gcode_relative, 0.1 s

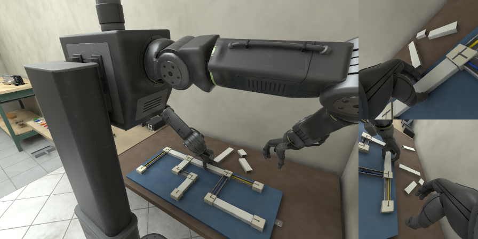R 357 -397 140, 0 0 -100, 64 77 0, 50, tips 13 8 104, 20 71 105, 5 71 106, -8 34 56, -18 33 50. L 341 -134 13, -1 0 -100, -100 -1 1, 23, tips 11 -19 104, 19 -54 105, 4 -55 104, -9 -36 47, -18 -35 43. Base. Camera -282 -465 580, 72 56 -42, 60 -80 -5

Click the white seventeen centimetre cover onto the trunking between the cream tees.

T1 G91 G1 X0.0 Y0.0 Z0.0 A0.0 B0.0 C0.0 S50.0
T2 G91 G1 X0.1 Y-0.1 Z1.9 A0.0 B0.0 C0.0 S8.1
T2 M100 (thumb) -3.1 19.0 8.0
T2 M100 (index) 0.9 -9.0 3.0
T2 M100 (middle) 0.0 -8.0 3.0
